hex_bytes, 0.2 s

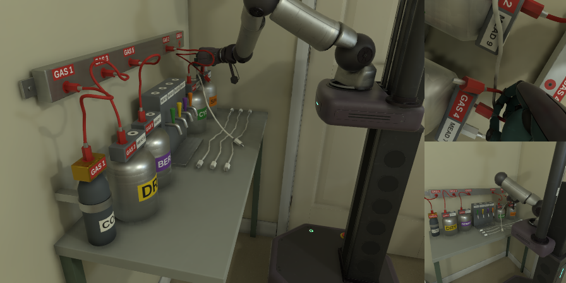R -47 260 1398, -28 26 92, -96 0 -29, 0, tips 18 37 105, 20 53 107, 6 44 72, -10 40 64, -21 40 57. Base. Camera 508, 0 41 91, 100 0 0

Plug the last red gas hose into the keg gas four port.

800800800800800800FFF8088327D480E7DB7D38008017E88017FF7DE800800800800800800
